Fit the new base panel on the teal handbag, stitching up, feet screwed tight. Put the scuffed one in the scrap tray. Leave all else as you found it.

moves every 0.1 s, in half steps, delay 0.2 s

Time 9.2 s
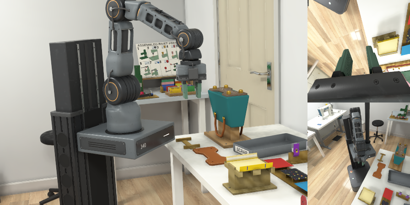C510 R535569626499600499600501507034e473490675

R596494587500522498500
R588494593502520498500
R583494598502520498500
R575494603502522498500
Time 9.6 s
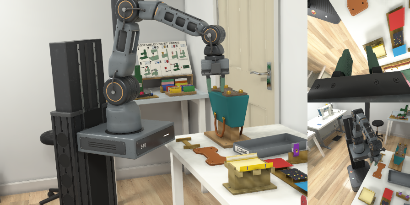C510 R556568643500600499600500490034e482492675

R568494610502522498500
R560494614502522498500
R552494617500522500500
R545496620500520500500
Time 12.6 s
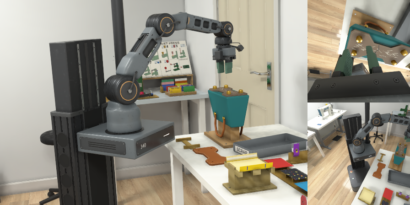C510 R577567755501600500567500426034e506507709

R508562499
R506560499500502500500
R502548500
R500532500
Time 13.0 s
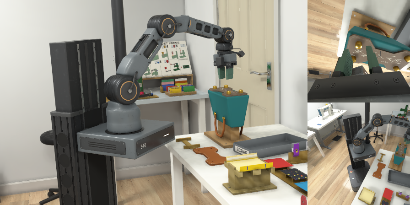C510 R578575755501600500567500426034e507509710

hold
R500504498
hold
hold
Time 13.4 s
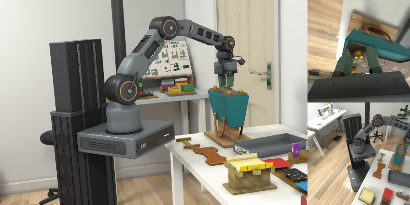C510 R579583755501600500566500425034e509510711

R498500500500496500466
R498502500500494500500
R498502500500494500500
R500500500500488500500
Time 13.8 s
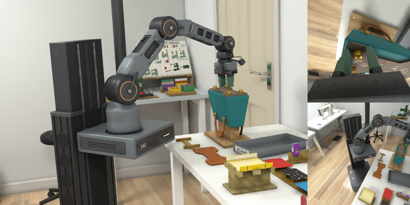C510 R578583755501600500567500426034e509510711

R500500500500466500500
R500500500498438500500
R500500500498412500500
R500500500498392500500
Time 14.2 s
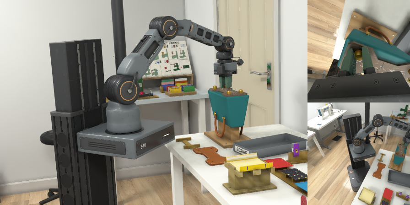C510 R578583755501600500577500436017e509510711

R500500500498382500500
R500498500498380500500
R500498500498380500500
R500498500498382500500
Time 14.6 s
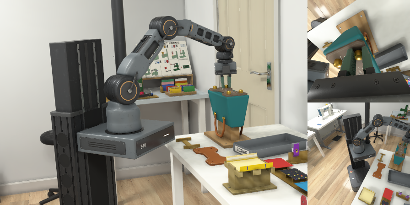C510 R578583755500600500600500506017e509510711

R500498498496382500500
R500498498496382500500
R500498498496380500500
R500498498496380500500
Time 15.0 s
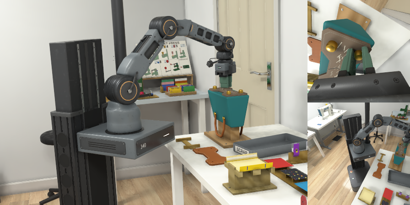C510 R578583755500600501548499588017e509510710

R500498498496382498500
R500498498496380498500
R500498498496380498500
R500498498496382498500
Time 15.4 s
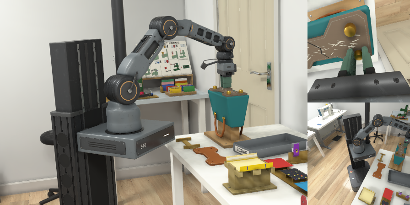C510 R578583755500600501472499596017e509510710

R500498498496382498500
R502498498496382496500
R502498498496380496500
R502498498498380496500
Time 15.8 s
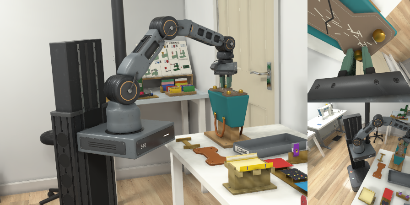C510 R578583755499600501404499528017e509511711

R502498498498382498500
R502498498498382498500
R502498498500382498500
R502498498500382498500
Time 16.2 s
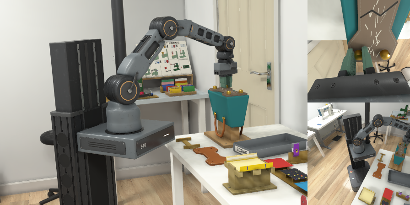C510 R578583755499600500418499442017e509511711

R502498498498382498500
R502498498498384498500
R502498498498400498500
R502498498498424498500
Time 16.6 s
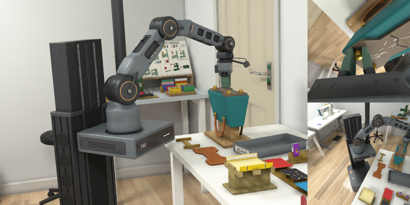C510 R578583755500600500493500400017e509510711

R502498498500458498500
R500498500500484498500
hold
hold
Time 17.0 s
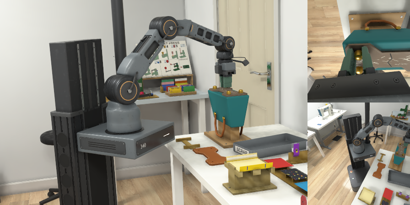C510 R578583755500600500538500408017e509510711

hold
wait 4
R502496500500504500510
R502496500500506500507
R502496500500508500500
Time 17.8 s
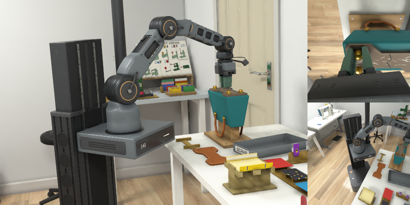C510 R578583755500600500539500408017e509510711

R500500498500512500500
R498502500500534500500
R498500500500560500500
R500500500502588500500
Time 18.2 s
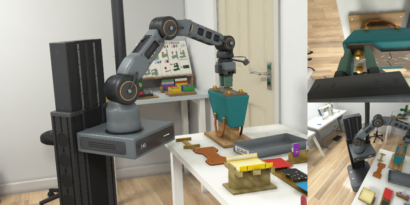C510 R578583755500600500531500405024e509510711

R500500500502608498500
R500500498502618500500
R500500500502620500500
R500500500500620500500
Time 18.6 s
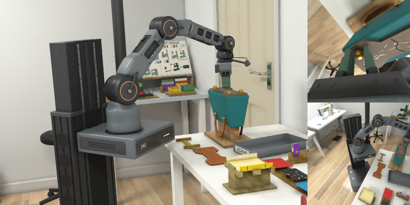C510 R578583755501600500462500407024e509510711

R500500500500620500500
R500500500502618500500
R500500498502618500500
R500500498502620500500
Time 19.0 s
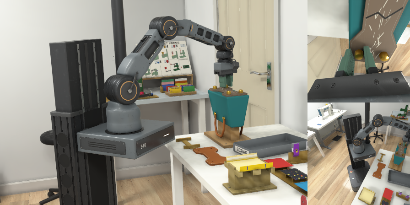C510 R578583755500600500404500472024e509510711

R500500500502620500500
R500500500502618500500
R500500500502618500500
R500498500500620500500
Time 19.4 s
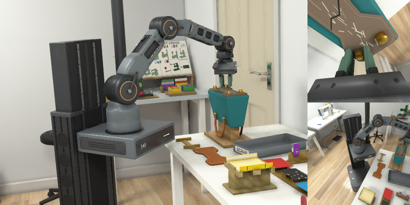C510 R578583755500600500418500557024e509510711

R500498500500618500500
R498500500502618500500
R500500500502620500500
R500500500502620500500
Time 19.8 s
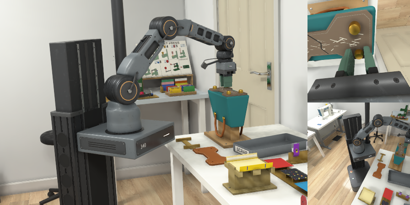C510 R578583755500600499482501598024e509510711

R500500500502620500500
R500500500502618500500
R500500498502618500500
R500500500500618500500
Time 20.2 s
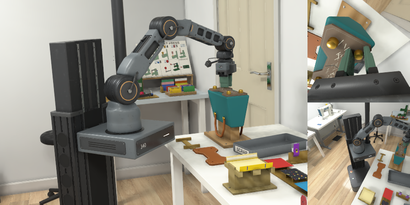C510 R578583755500600500574500567024e509510711

R500500500500620500500
R500500500502620498500
R500500498502616498500
R498498500502598500500
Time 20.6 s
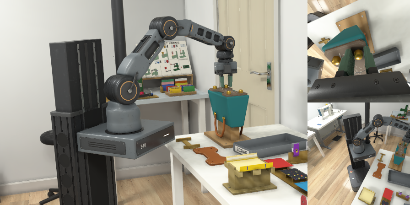C510 R578583755500600500599500484024e509510711

R500500500500576500500
R500500500500544500500
hold
hold
